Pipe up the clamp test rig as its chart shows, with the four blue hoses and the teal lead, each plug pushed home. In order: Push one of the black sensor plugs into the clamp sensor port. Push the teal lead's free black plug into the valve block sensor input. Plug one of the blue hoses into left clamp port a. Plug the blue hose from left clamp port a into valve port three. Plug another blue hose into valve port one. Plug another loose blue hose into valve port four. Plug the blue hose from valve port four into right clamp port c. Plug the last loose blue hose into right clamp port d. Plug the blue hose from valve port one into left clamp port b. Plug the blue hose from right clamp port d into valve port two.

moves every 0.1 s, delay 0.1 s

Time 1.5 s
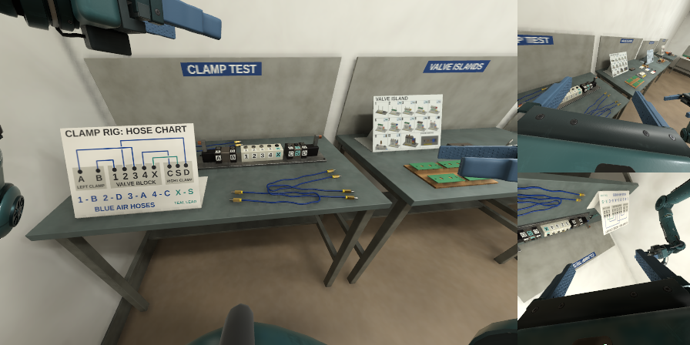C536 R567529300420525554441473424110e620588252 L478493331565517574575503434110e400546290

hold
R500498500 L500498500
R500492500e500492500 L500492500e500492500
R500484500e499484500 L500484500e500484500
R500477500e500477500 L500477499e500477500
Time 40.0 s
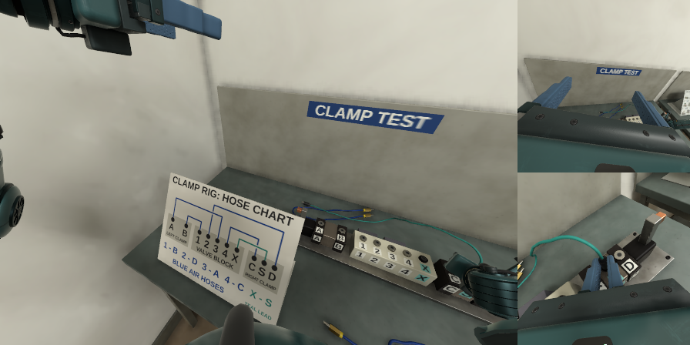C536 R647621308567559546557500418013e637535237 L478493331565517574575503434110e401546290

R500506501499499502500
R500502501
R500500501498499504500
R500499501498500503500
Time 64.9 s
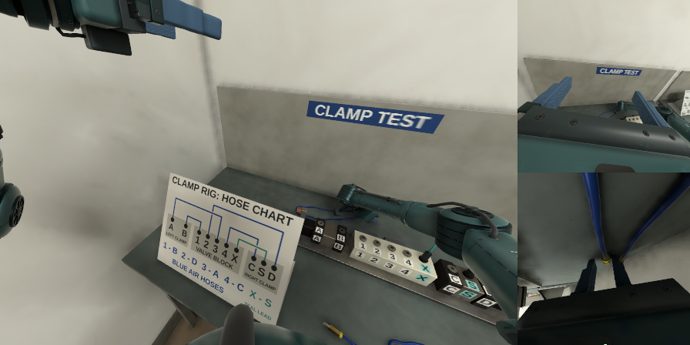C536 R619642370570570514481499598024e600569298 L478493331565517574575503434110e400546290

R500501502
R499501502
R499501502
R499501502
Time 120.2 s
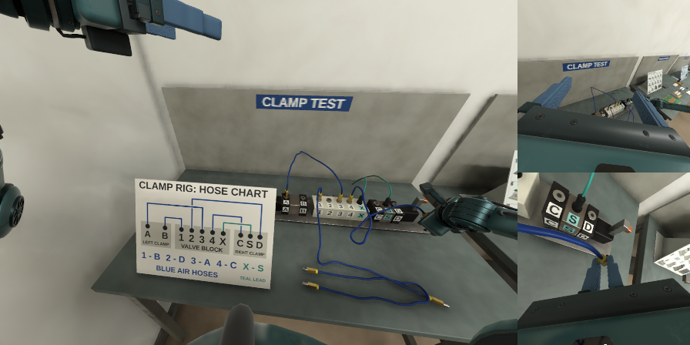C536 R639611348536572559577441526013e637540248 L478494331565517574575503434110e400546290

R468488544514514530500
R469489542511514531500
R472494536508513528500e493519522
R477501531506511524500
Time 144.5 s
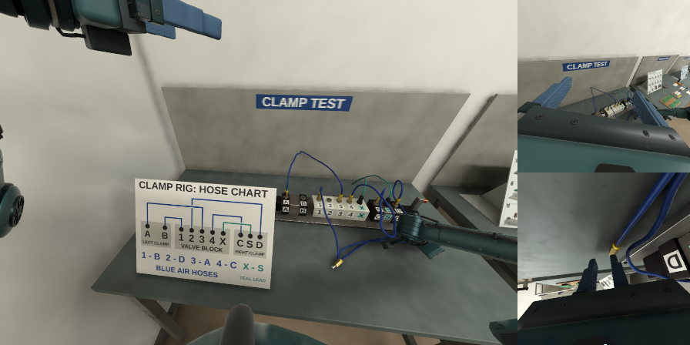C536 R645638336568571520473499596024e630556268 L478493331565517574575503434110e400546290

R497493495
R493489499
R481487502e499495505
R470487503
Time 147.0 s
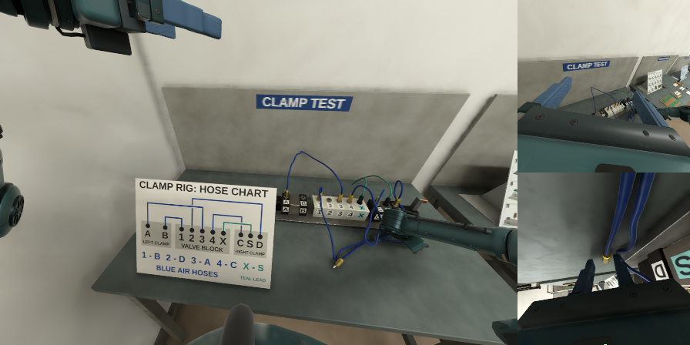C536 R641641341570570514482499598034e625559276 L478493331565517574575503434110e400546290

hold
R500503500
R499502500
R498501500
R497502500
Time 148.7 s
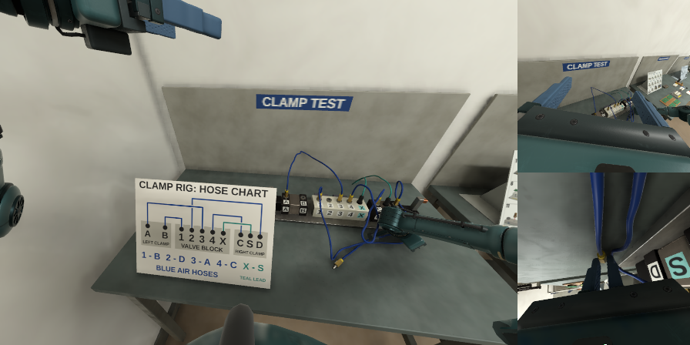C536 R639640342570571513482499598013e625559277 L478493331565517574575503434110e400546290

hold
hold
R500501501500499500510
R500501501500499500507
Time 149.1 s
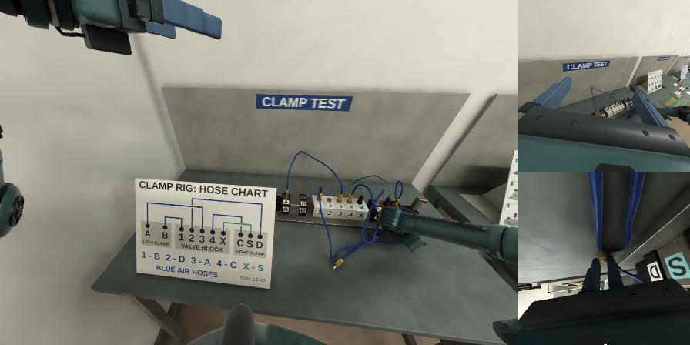C536 R639640342570571513482500598013e625559277 L478493331565517574575503434110e400546290

hold
R499501500500500501500
hold
R497500499
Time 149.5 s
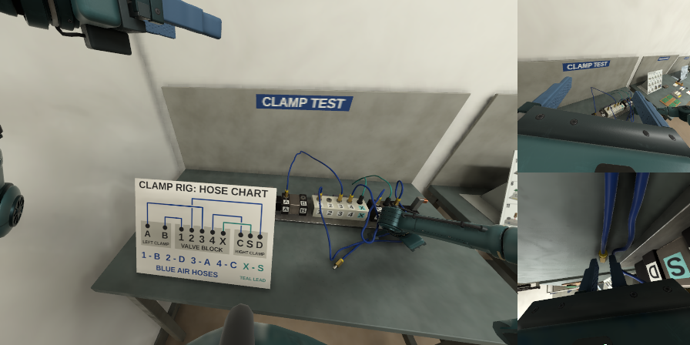C536 R639640342569571514481499598020e625559277 L478493331565517574575503434110e400546290

R495500499
R495500499
R496501500
hold
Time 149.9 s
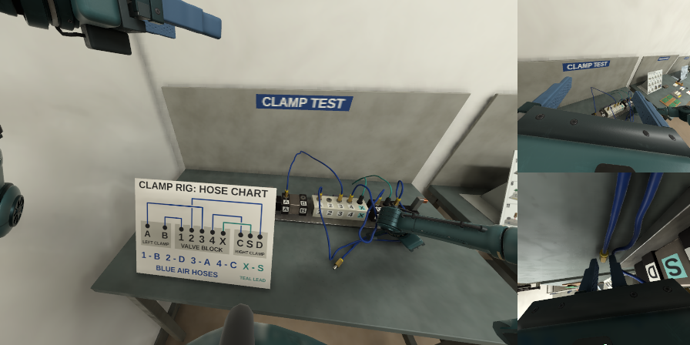C536 R638640342569571514481499598020e625559277 L478493331565517574575503434110e400546290

R499502500
hold
hold
hold
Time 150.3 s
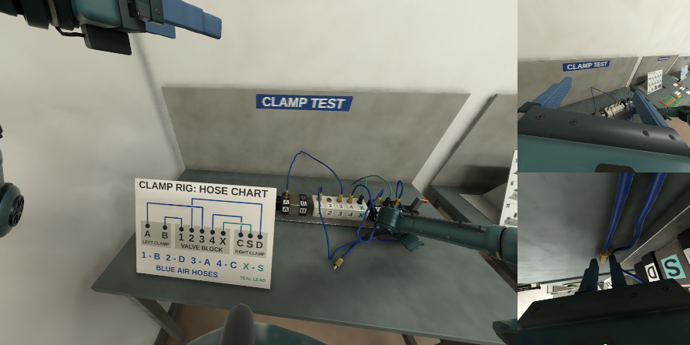C536 R637640342569571514481499598020e624560277 L478493331565517574575503434110e400546290

R500501500500500500480
hold
hold
hold
hold
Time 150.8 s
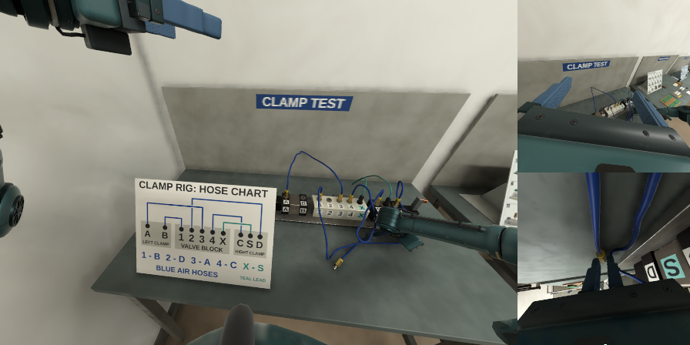C536 R637640342570570514481499598013e624560277 L478493331565517574575503434110e400546290

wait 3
R496499495
R492497489
R486497483
R483499479
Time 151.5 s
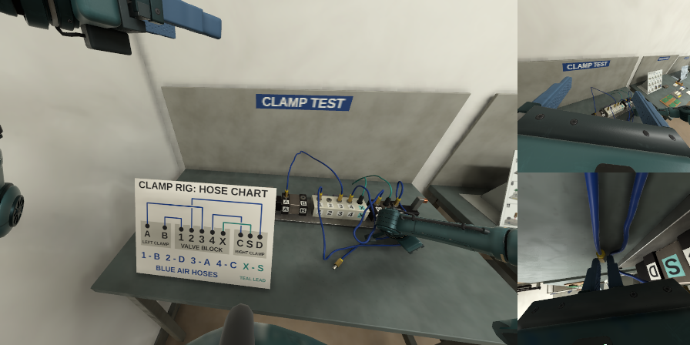C536 R635639339569571514481499598013e625559276 L478493331565517574575503434110e400546290

R483502480
R488504485
R493503492
R498501497
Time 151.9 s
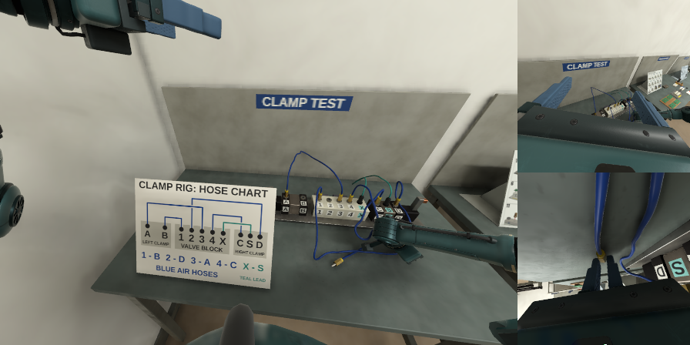C536 R629640332570570514481499598013e627559273 L478493331565517574575503434110e400546290

hold
hold
R500501500499500501514
hold
R498500500500500500500
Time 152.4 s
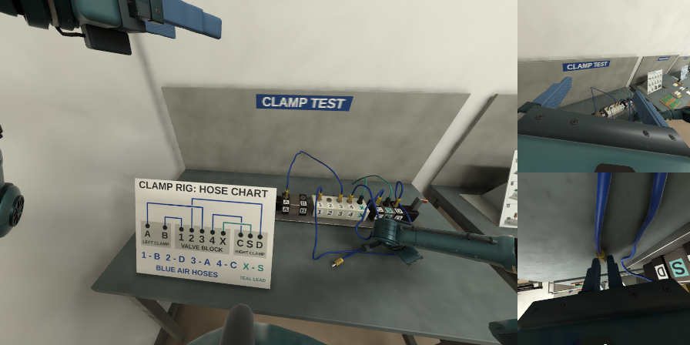C536 R629640331569571514481499598015e627559273 L478493331565517574575503434110e400546290

R495499500
R493499499
R493500499
R495502499
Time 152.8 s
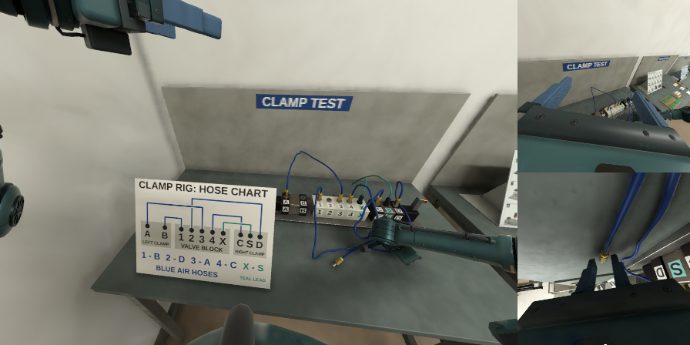C536 R627640331569571514481499598027e626559274 L478493331565517574575503434110e400546290

R498503500
hold
hold
hold
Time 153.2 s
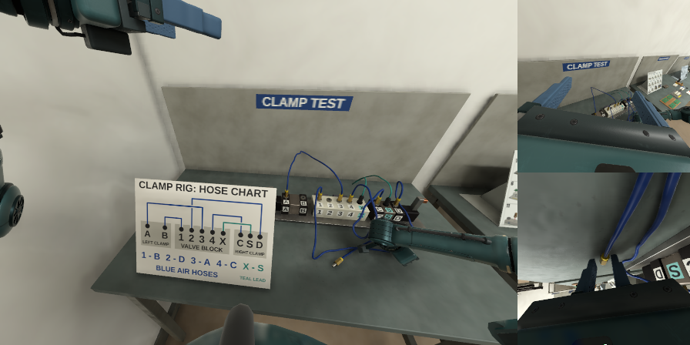C536 R626641331569571514481499598027e626560274 L478493331565517574575503434110e400546290

R500501500
R500503500e499498503
hold
hold
hold
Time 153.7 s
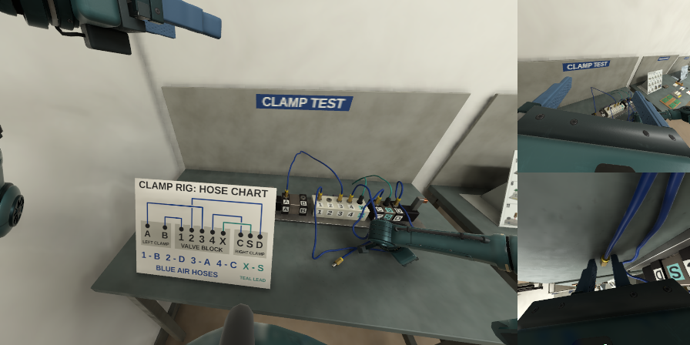C536 R626641331569571514481499598027e626559275 L478493331565517574575503434110e400546290

R500500500500500500473
R500500501
hold
R500500502
hold
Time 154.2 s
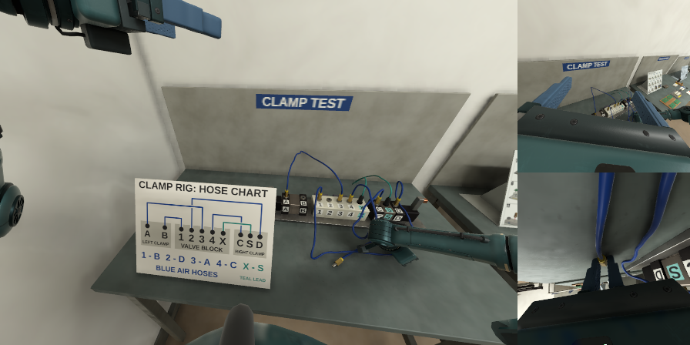C536 R626641331569571514481499598013e626559275 L478493331565517574575503434110e400546290

hold
R500500501
hold
hold
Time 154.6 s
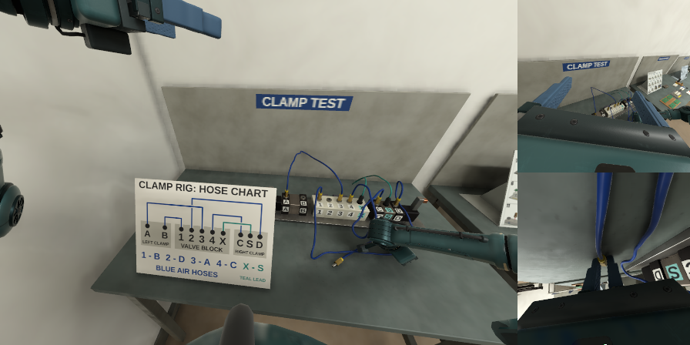C536 R626641332569571514481499598013e625559275 L478493331565517574575503434110e400546290

hold
R500495500
R500487499
R501476499501501501500
R503467498503502501500
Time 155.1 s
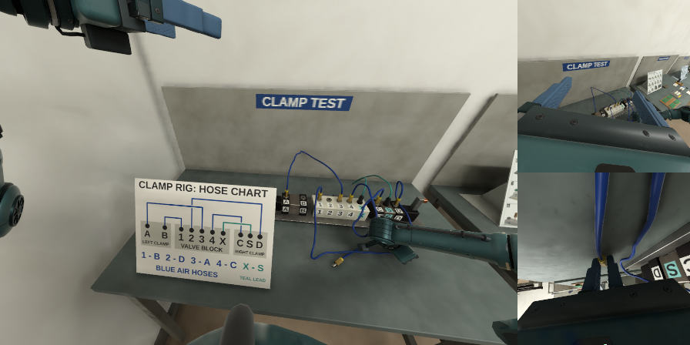C536 R626639332569571514481499598013e626558275 L478493331565517574575503434110e400546290

R507458495509504502500
R509454491514506504500
R505455488520509506500
R496462488524512508500
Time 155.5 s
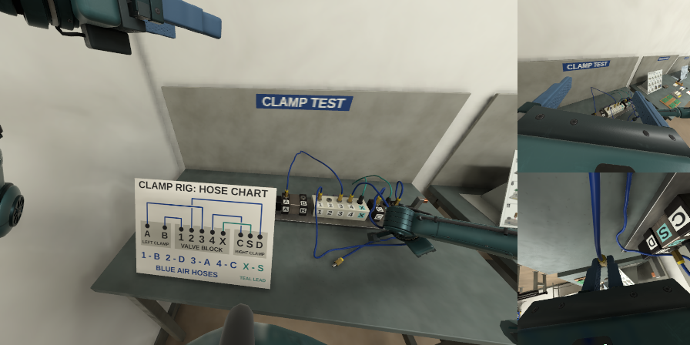C536 R628623329567571519487487598013e632551265 L478493331565517574575503433110e400546290

R478472490525513511500
R461481493525513513500
R447488495524513514500
R440493496524513515500
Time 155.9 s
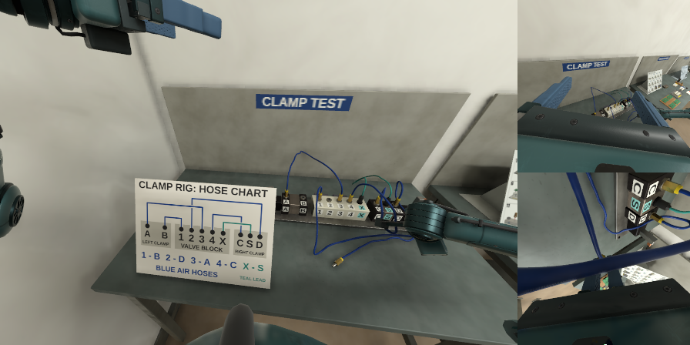C536 R620610325561572533508453588013e635546255 L478493331565517574575503433110e400546290

R437494498523513517500
R438494501522513518500e488511533
R441494510520513519500
R443493520520513521500
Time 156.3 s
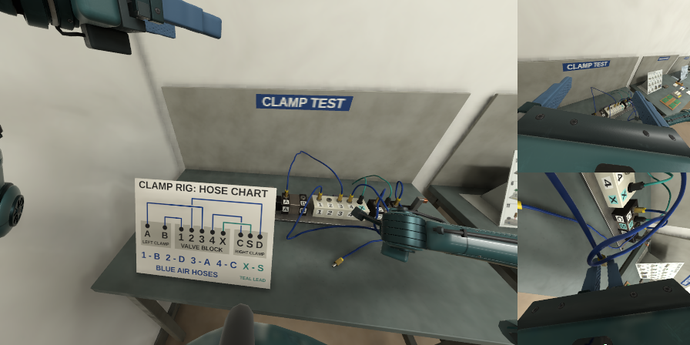C536 R595607324551573546536433565013e632550265 L478493331565517574575503434110e400546290

R448494530518514522500
R452493538516514522500
R453493544515513523500
R454494546514513524500
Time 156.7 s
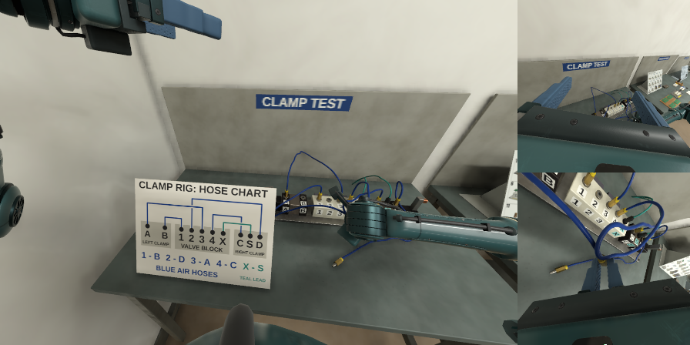C536 R573604335539573555567436537013e622557281 L478493331565517574575503434110e400546290

R459496549513513525500
R466498551511513525500e479509519
R475500555510513526500e482507515
R481502557509513526500e483508512
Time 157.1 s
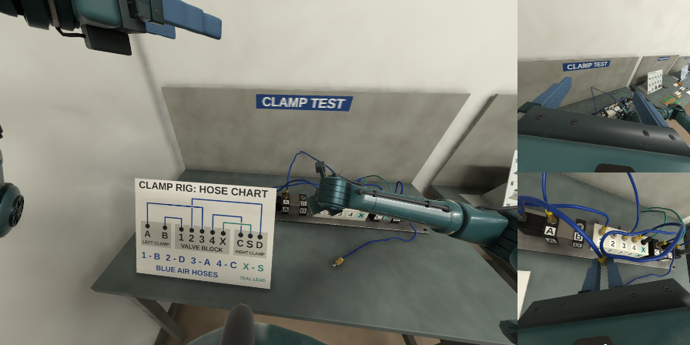C536 R555602355525575562591460512013e611562292 L478493331565517574575503434110e400546290

R486507554506512523500
R490513546504510520500
R494520531503507514500
R497521518502503508500
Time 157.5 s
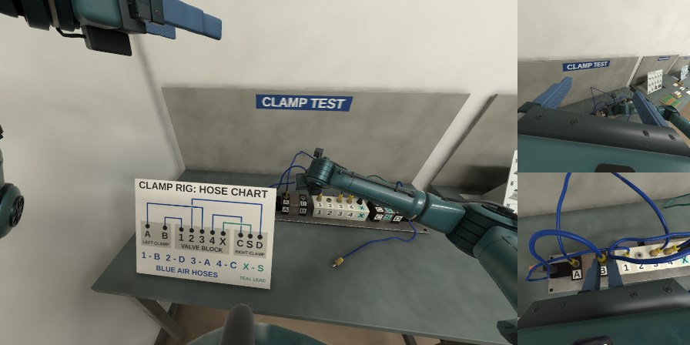C536 R548605377511576565599493492013e603567297 L478494331565517574575503434110e400546290

R500515508501501503500
hold
hold
hold
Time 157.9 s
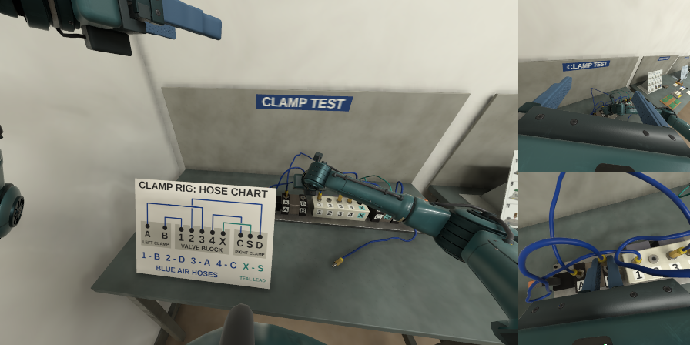C536 R547611381507575566599500489013e601570297 L478494331565517574575503434110e400546290

hold
R500500501
hold
hold
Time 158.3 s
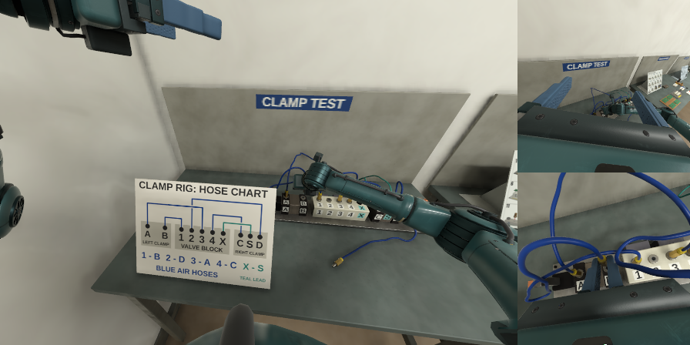C536 R547611381507575566599500489013e601570297 L478494331565517574575503434110e400546290

R500500500
hold
R500503499
R500507499
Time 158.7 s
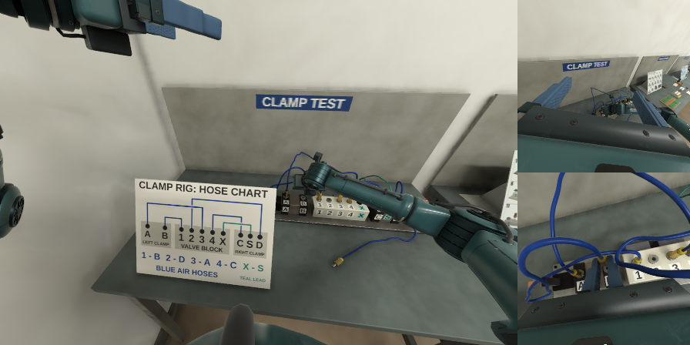C536 R547611382507575566599500489013e601570297 L478494331565517574575503434110e400546290

R500512498
R500514498
R500513499501500500500
R500511500
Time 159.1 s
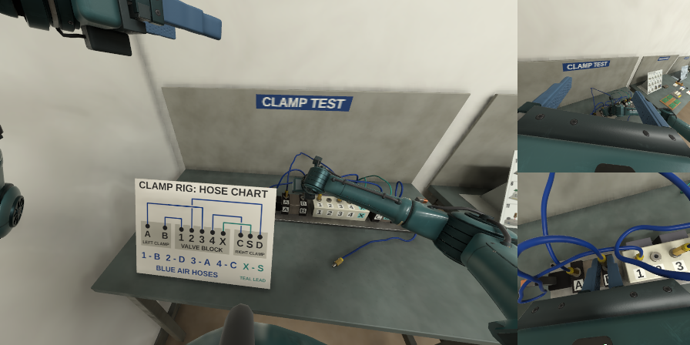C536 R547615381508575566599500489013e601572297 L478494331565517574575503434110e400546290

R500509500
R500508500
R500506500
hold
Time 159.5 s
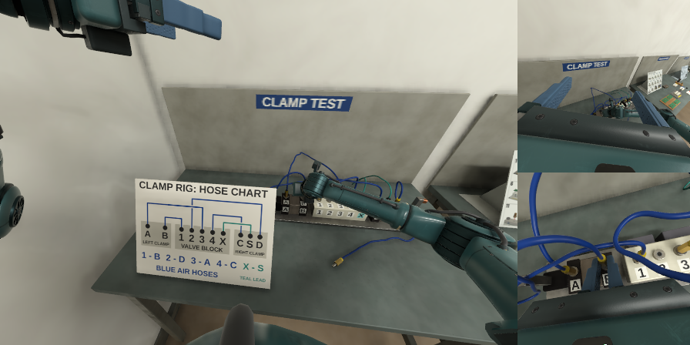C536 R547618381508574567599500489013e601573296 L478493331565517574575503434110e400546290

hold
R500503501
hold
R500505501
R500508501
R500512501
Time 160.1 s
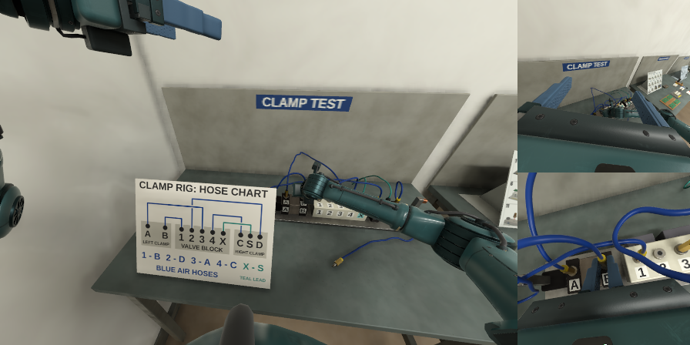C536 R547619381508574567599500489013e601574296 L478494331565517574575503434110e400546290

R500515501
R500516500
R500519500e499502500
R500519500498499501500
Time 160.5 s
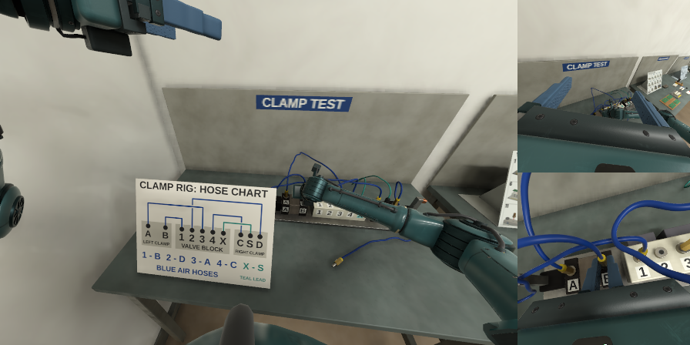C536 R548621381508573568599500488013e600575296 L478493331565517574575503434110e400546291

R500517500499499500500
R500514499500500500500
R500514499500500500500
R500509500
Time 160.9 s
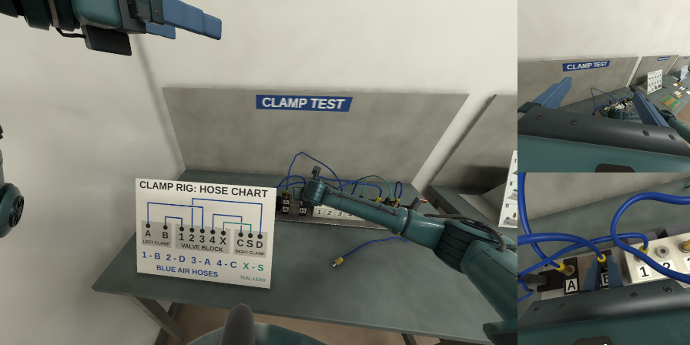C536 R548622381508571570599500488013e601575296 L478493331565517574575503434110e400546291

R500504500495499500500
R500500501493499500500
R500498501
R500497501497500500500
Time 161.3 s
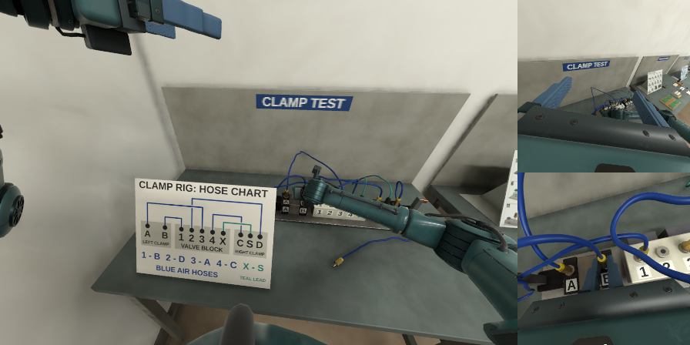C536 R548621380507573568599500489013e601574295 L478493331565517574575503434110e400546290

hold
hold
R500498500500500500511
R500500500
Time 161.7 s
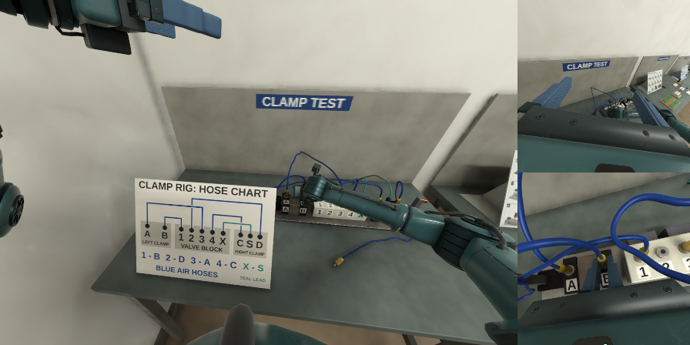C536 R547621380507575566599500489013e601573296 L478493331565517574575503434110e400546290

hold
hold
R500499497
R500495493
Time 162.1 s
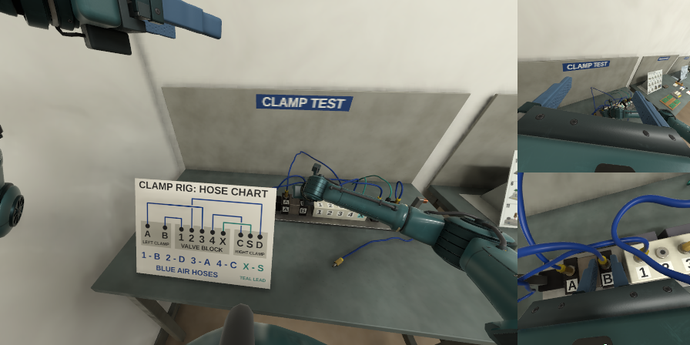C536 R548621381507575566599500489024e601574296 L478493331565517574575503434110e400546290

R499487487
R498479483500501501500
R499472479500501503500
R502470477501501507500
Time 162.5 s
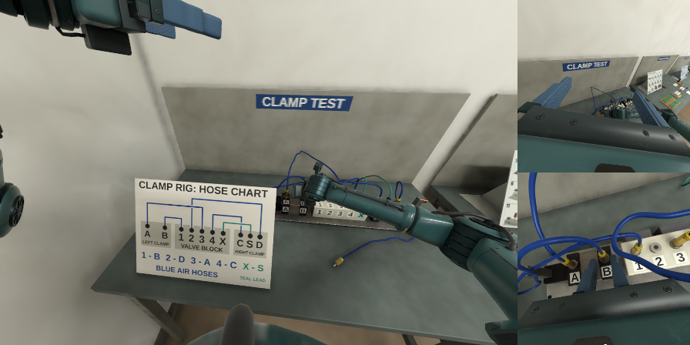C536 R547616376507575566599500489024e603572294 L478493331565517574575503433110e400546290

R507475477500501515500
R513484476499501523500e536486469
R518493475495502530500
R522499472491502534500
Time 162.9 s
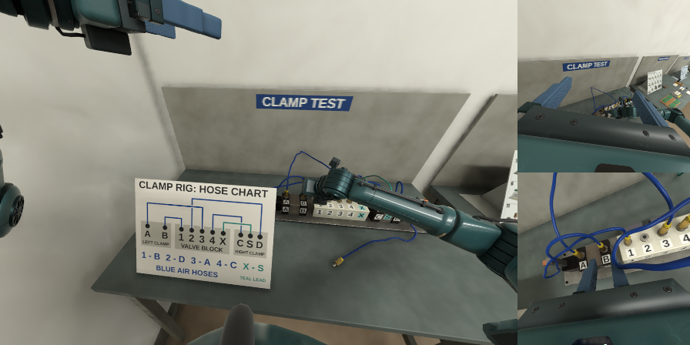C536 R550606366493575566597520488024e615568286 L478493331565517574575503433110e400546290

R523501472486502535500
R523501472482503533500
R523502473477503530500e517486468
R523506473473503527500e510494477
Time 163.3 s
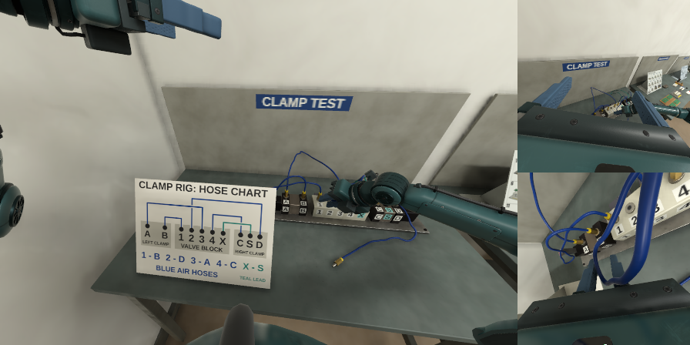C536 R559605355459575553578559477024e629559268 L478493331565517574575503433110e400546290

R521514474469502523500e503500491
R518519476467502518500
R515525477464502513500
R515529478462502508500
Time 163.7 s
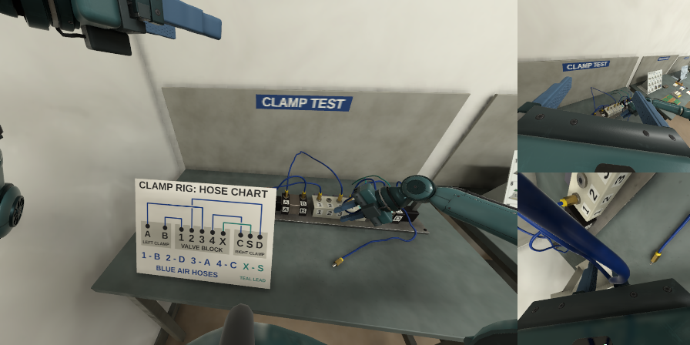C536 R567610344436573523555564447024e631558263 L478494331565517574575503433110e400546290

R516531479462501502500
R517531479462501497500
R517529480464501491500
R516526482469500488500
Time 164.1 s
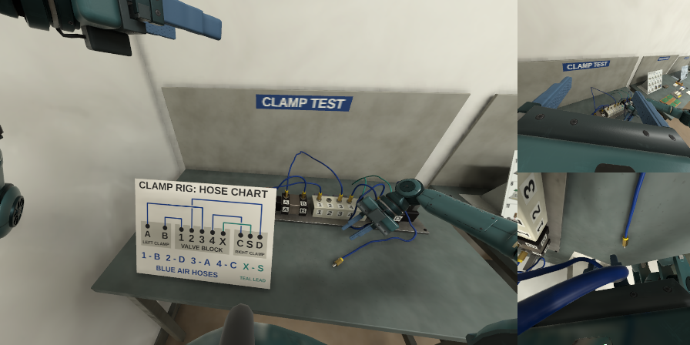C536 R574622335432572484551531420024e625567272 L478494331565517574575503434110e400546290

R511517489480500491500
hold
hold
hold
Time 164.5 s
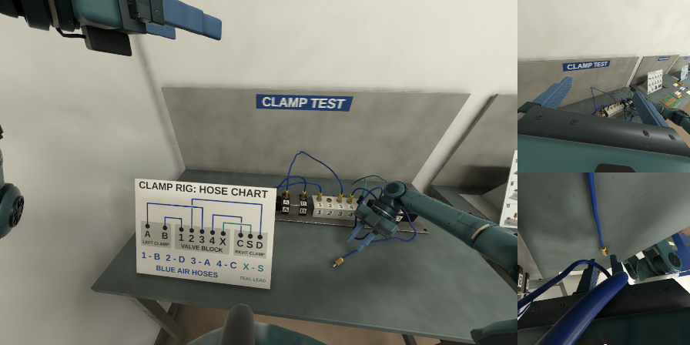C536 R579630330440570463552500415024e619570279 L478494331565517574575503434110e400546290

hold
R500500500
R498501498500500500506
R494503496
R487507493
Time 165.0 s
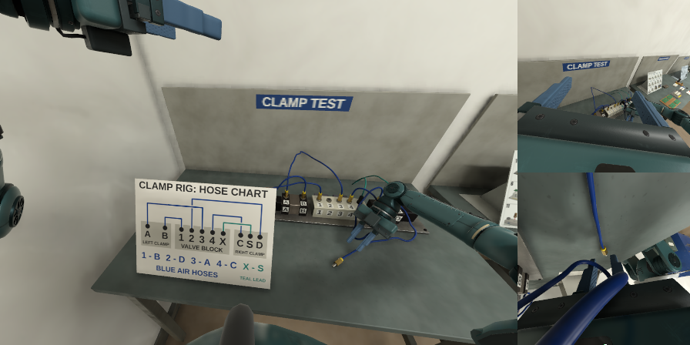C536 R578630330440571463553500415026e619570279 L478494331565517574575503434110e400546290

R480510489500500500497
R477513486
R478513486
R483513489
